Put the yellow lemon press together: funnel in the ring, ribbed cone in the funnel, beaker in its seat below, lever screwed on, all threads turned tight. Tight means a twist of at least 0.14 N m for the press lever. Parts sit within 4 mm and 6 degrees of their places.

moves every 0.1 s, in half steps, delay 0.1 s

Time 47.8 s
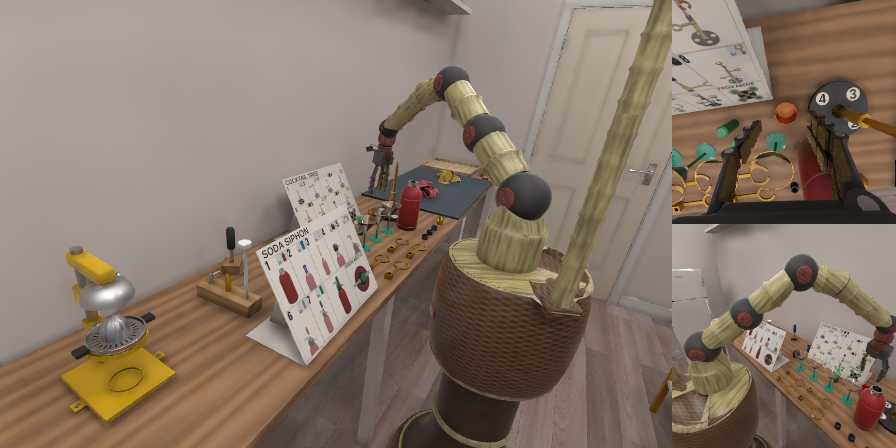C523 R554619645492599507563500578073e595500554

hold
R501500497
R503510497
R504526498
R504544500
R503560501
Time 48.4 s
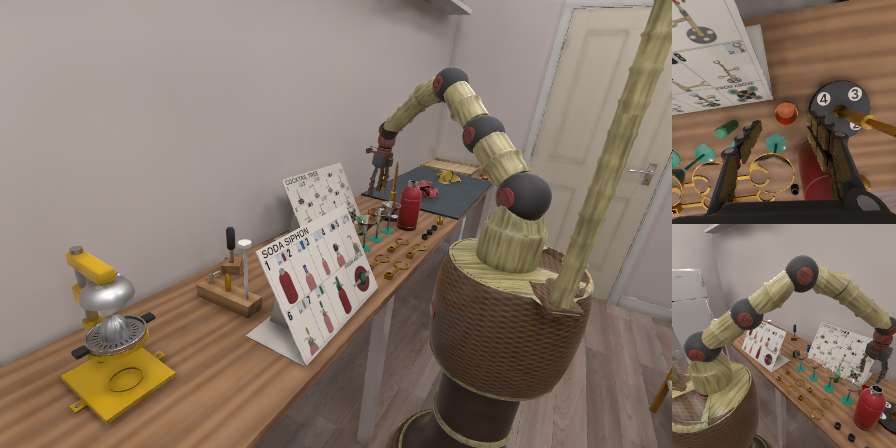C523 R554623645492599506563500578073e594503555

R503570501
R504570498
R503564497
R503552497
R501540497
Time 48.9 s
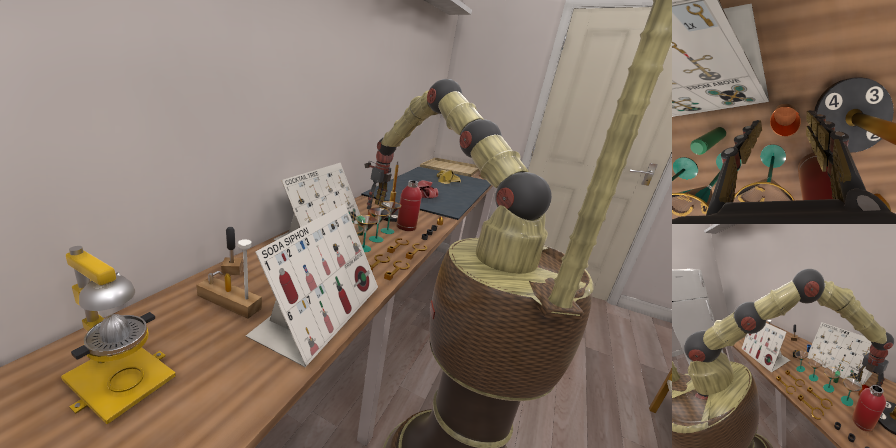C523 R554641646492599506563500578073e592512561

R503530497500500500476
R501518497
R503508497
hold
R503496497
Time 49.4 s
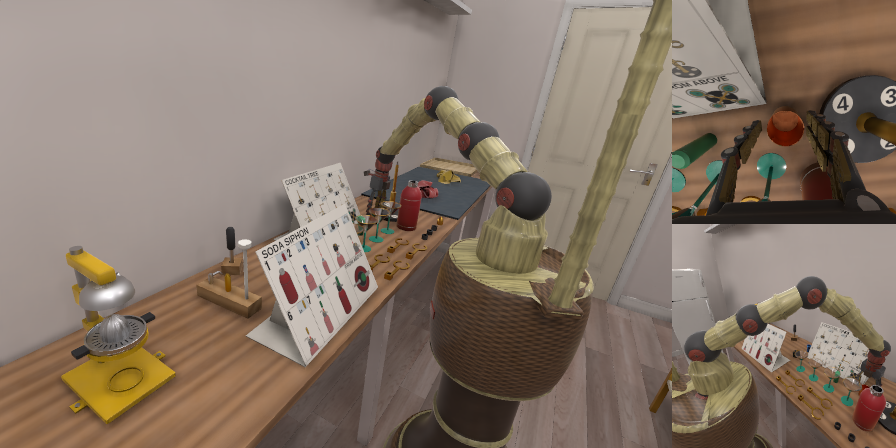C523 R555648645492600506563500578070e592516562

hold
hold
hold
hold
R501486497
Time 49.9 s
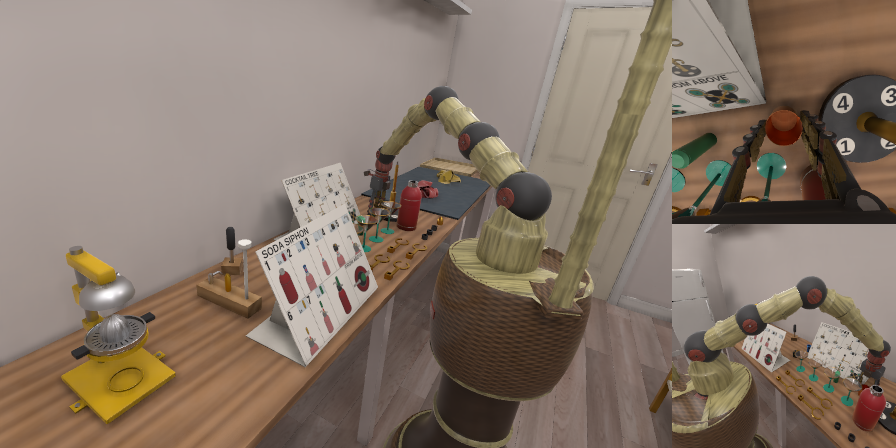C523 R555647645492599506563500578054e592516562

R501470497
R502442499
R501418497
R500396496
R498388490
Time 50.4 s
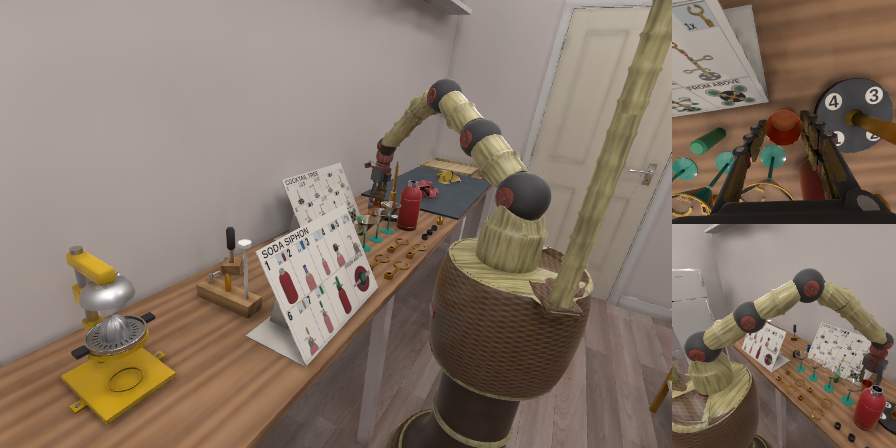C523 R554633645492599507563500578054e593507558

R490390480500498500500
R479400470500496500500
R465416452499492498500
R455430434497490499500
R446444418497488499500
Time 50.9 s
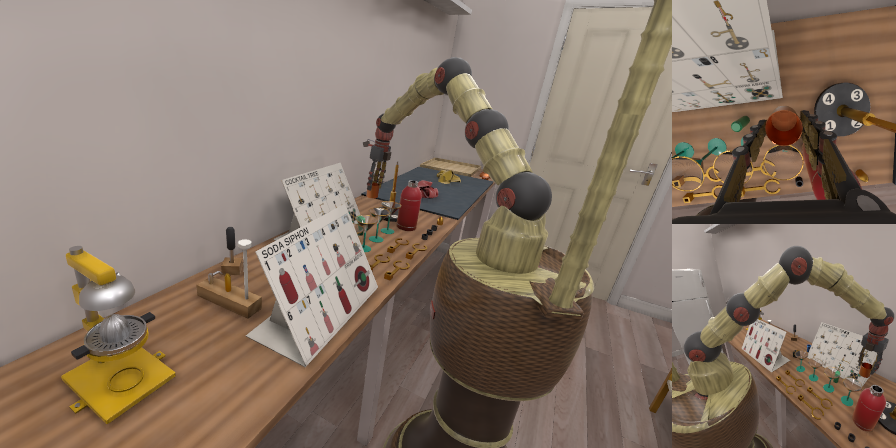C523 R547610636492600506559499581054e592492546

R443452411498488501500
R444456406498486501500
R447456403498486501500
R448456402497486499500
R450458402497486499500
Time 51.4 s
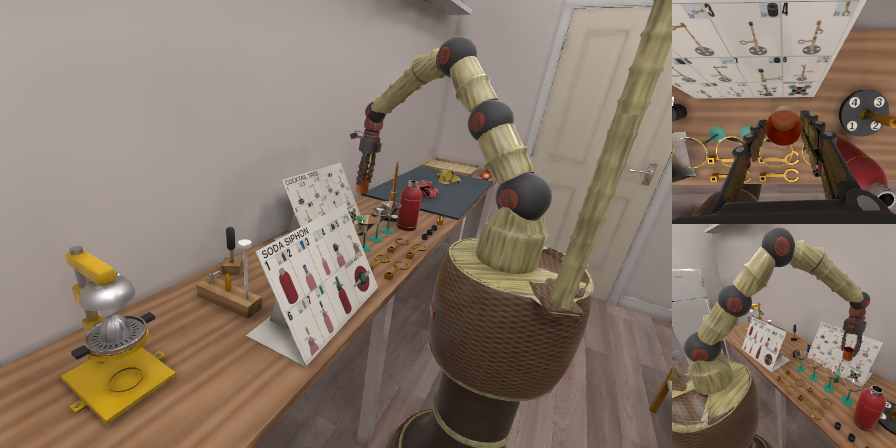C523 R533599612492600505549500587054e589480530

R452460401498484501500
R456460399500484500500
R459462396500484500500
R461462395498482501500
R462464394498482501500
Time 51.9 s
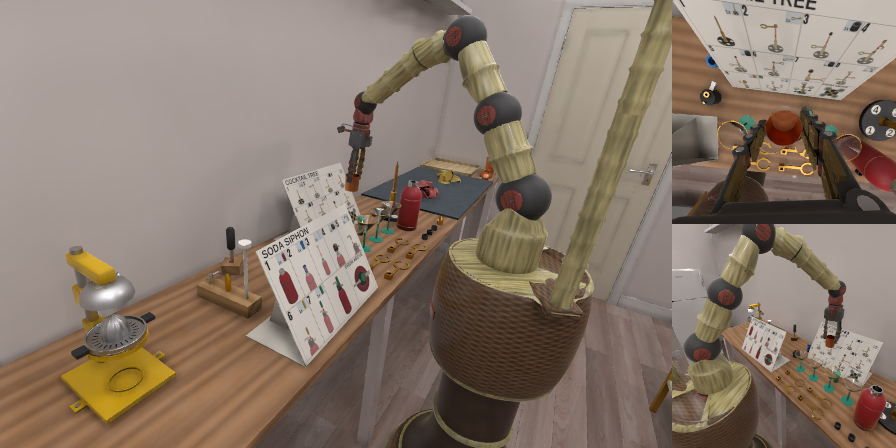C523 R521589586492600504536499593054e588470514

R464464394498482501500
R469468389498482501500
R472468390498482501500
R475468389498482501500
R477470388498480501500
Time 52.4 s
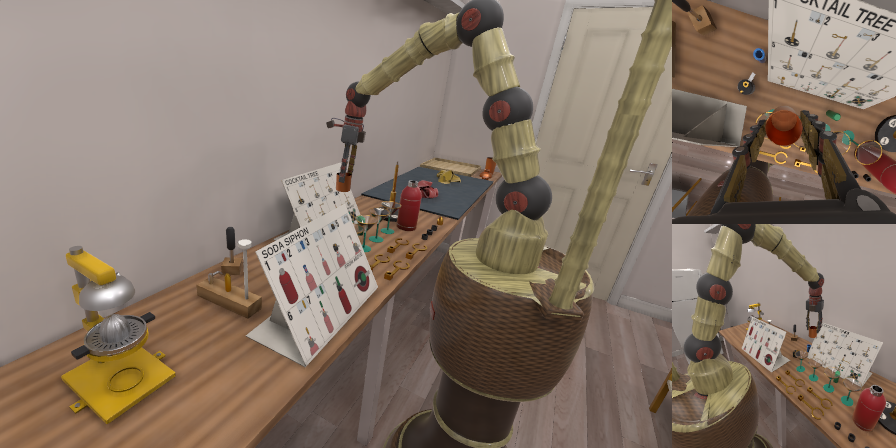C523 R512582559491600503521499598054e591463498

R481472387499480503500
R483474386499480503500
R485474385498480501500
R486474384498480501500
R491476385497480503500
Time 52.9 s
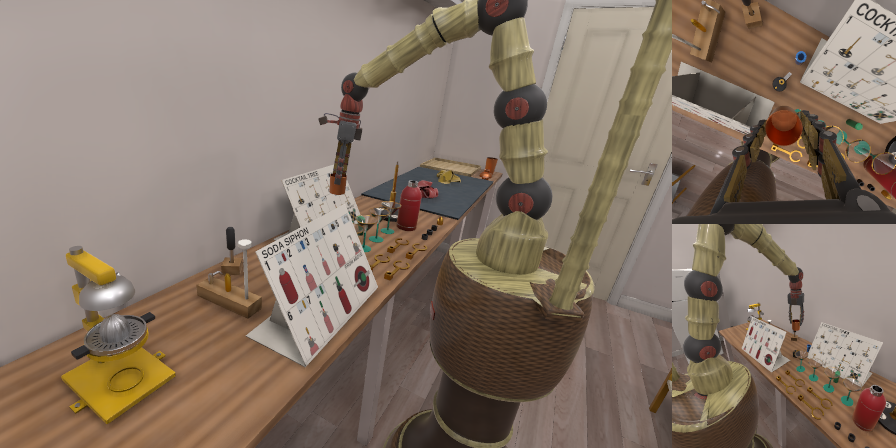C523 R508576530490599501503499600054e597458484

R493478384497480503500
R496480382497478503500
R496480382498478501500
R495482383498480501500
R493486384496480502500
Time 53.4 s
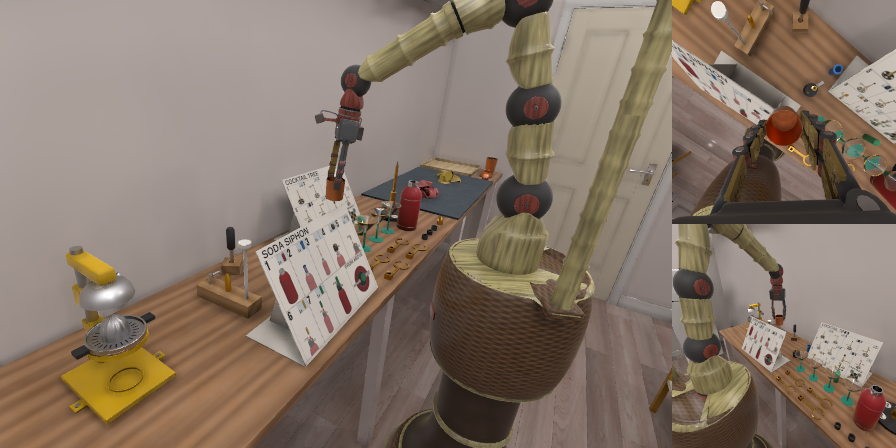C523 R506571500488599499485499599054e604455474

R491488385497478503500
R489492385497478503500
R486496384496480502500
R483502386496480502500
R477508388496480502500
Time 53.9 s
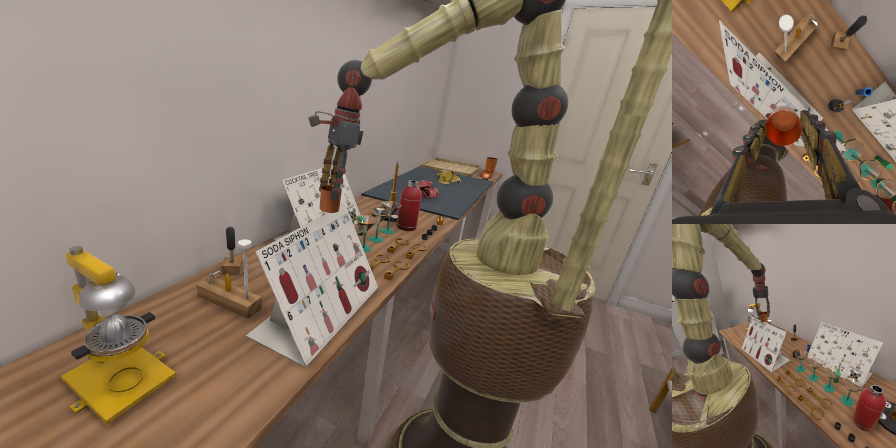C523 R503570470487599496467499594054e605454468

R475512389496480502500
R470518391496480502500
R466522393498482501500
R461530397498482501500
R458536400498484501500
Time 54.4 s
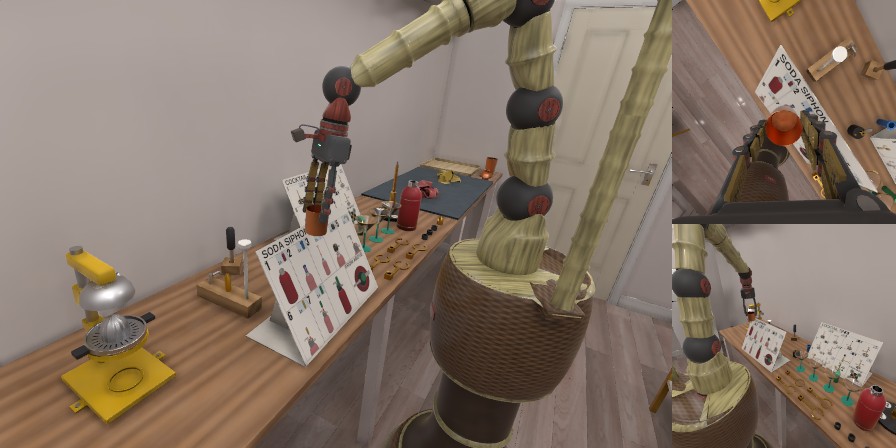C523 R495575445487599494453499588054e597456463

R456542406496484502500
R453546409496484502500
R449552415498486501500
R445558419498488501500
R442564424498488501500
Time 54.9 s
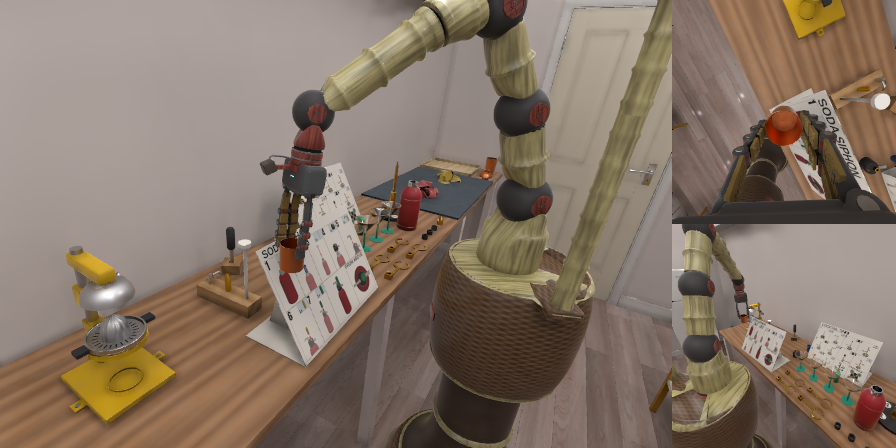C523 R482589418489599492440500580054e576466451

R440566430499488503500
R439570437499490503500
R437572442498492501500
R436576446500492500500
R434578450500494500500
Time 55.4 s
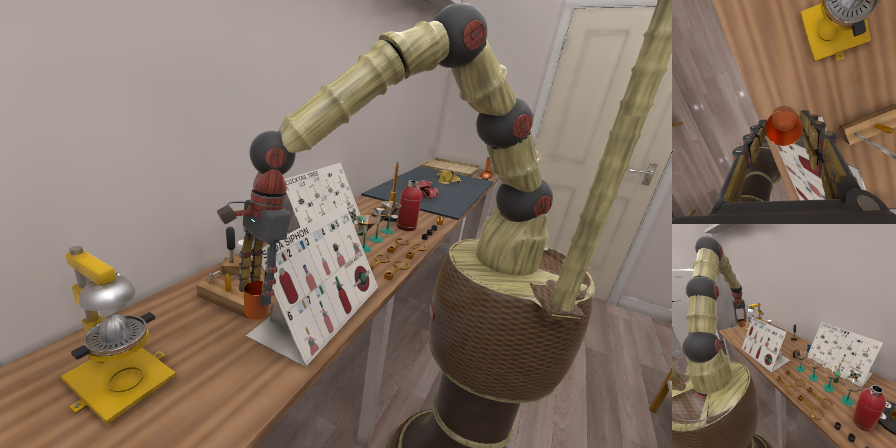C523 R466607402491599492433500574054e556483440

R433582454500494500500
R432582457500494500500
R433584459501494502500
R434582461499496503500
R440580466499496503500
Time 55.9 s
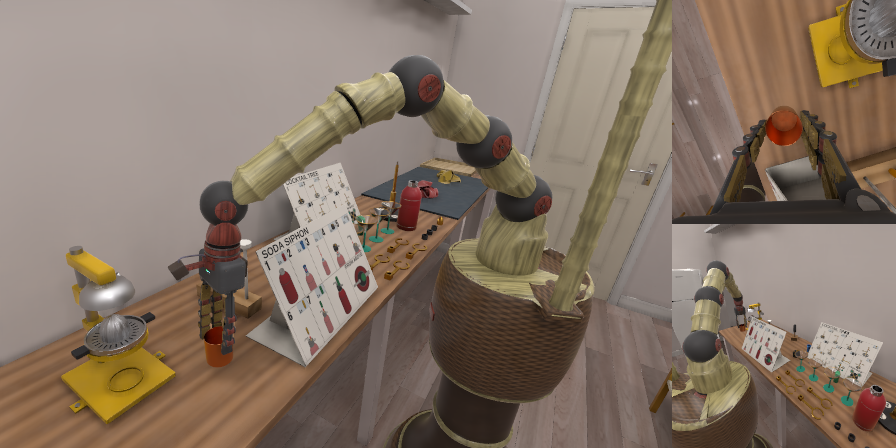C523 R449629389493599493429500571054e538507431

R447576472
R461568479501498502500
R476558488
R488540496
R496526502
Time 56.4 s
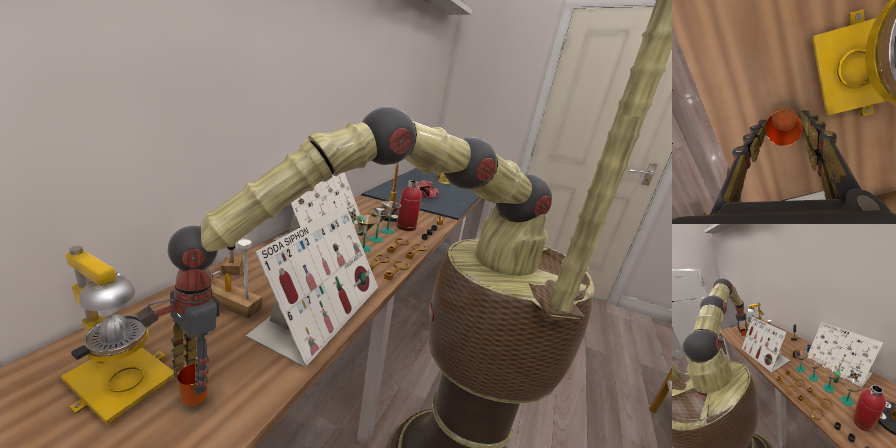C523 R439646384493600493428500570054e530526426

R501512502498500501500
R502504504
R502502504
hold
hold
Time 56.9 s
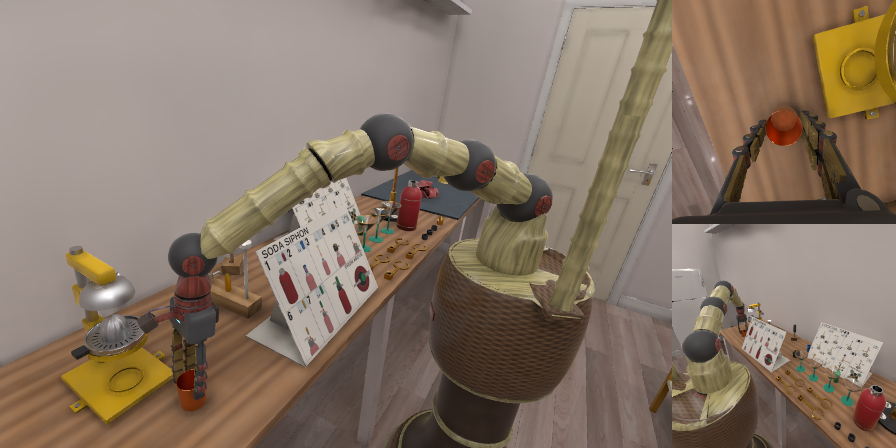C523 R439647384493599493428500570054e530528426

R503496501
hold
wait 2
R504500505500500500526
R504502505
hold
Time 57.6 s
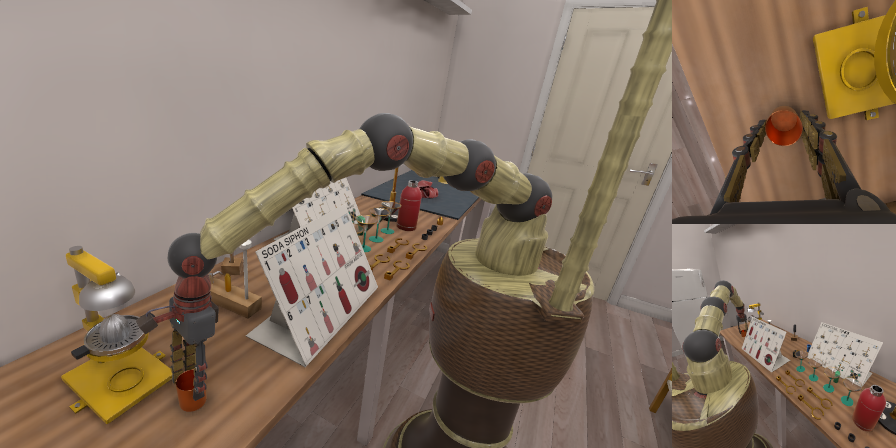C523 R439647384493599492428500570054e530528426

hold
hold
R503498501
hold
hold
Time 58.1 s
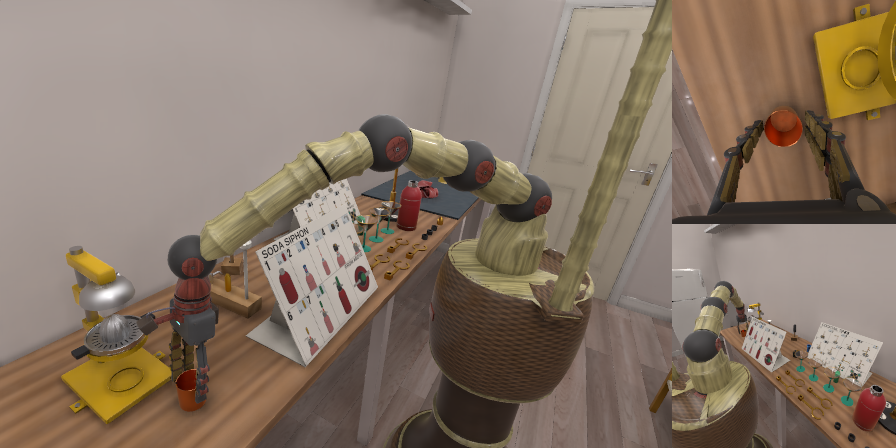C523 R439648384493599493428500570077e530528426

hold
hold
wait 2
R504496505
R505496507
hold
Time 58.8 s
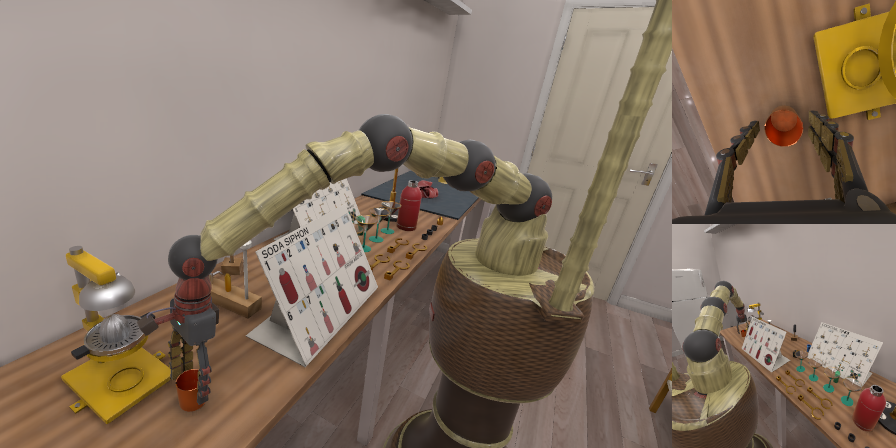C523 R439648384493599493428500570080e530528427

R503494503
hold
hold
R503496501497500503500
R503496503494502507500
R503498503490508513500
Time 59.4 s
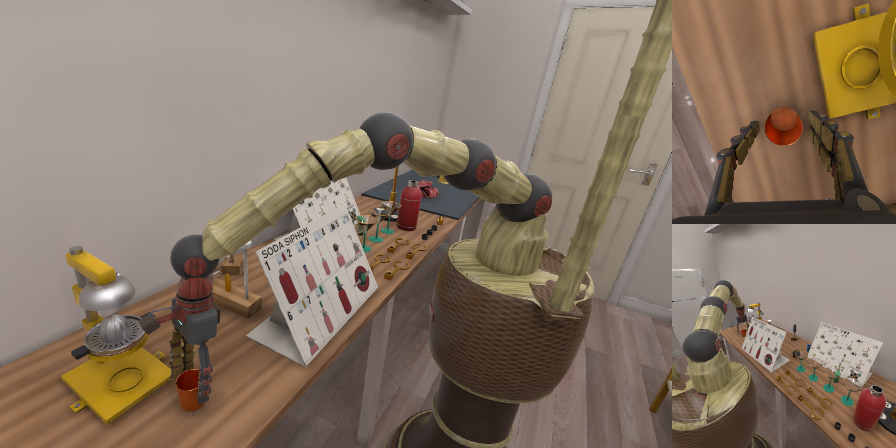C523 R439648384492599491428500570080e530527427

R504498500485512517500
R504498500481514521500
R505498502478514524500
R505500502478516526500
R504500500480516526500
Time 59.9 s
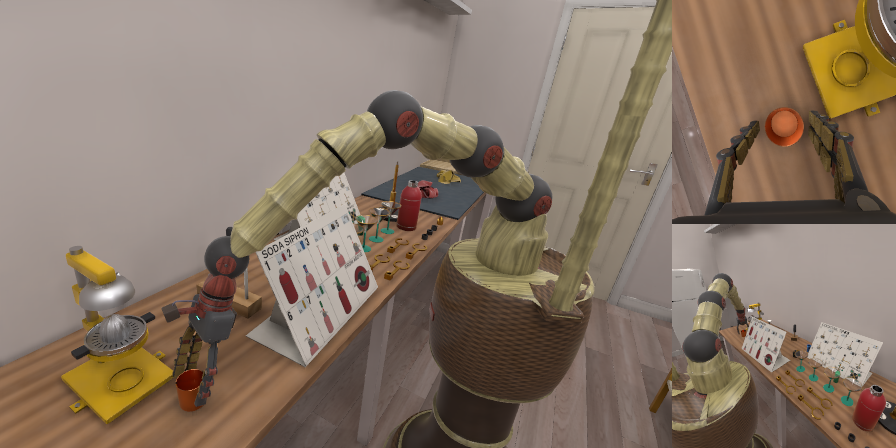C523 R440649384473594479436499577080e534517430

R504498500481516523500
R503498501483516522500
R502498504487516521500
R503500503490516517500
R506498504490516517500
